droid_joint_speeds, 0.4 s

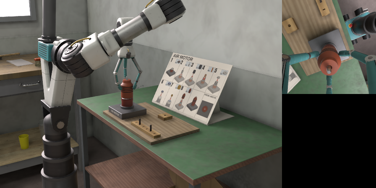R joints 129 27 -112 118 -66 72 135, 369 -7 972, 0 0 -100, -59 80 0, 60, tips 0 -36 199, 32 18 199, -31 19 199. Torso joints 285. Camera -433 -1378 1424, 52 80 -30, 84 -54 0

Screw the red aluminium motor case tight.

[-0.25, 0.07, 0.26, -0.01, -0.14, 0.21, -1.98, 0.62, 0.000, -0.004, 0.000, 0.006, 0.001, 0.000, -0.003, 0.003, 0.000, 0.002]
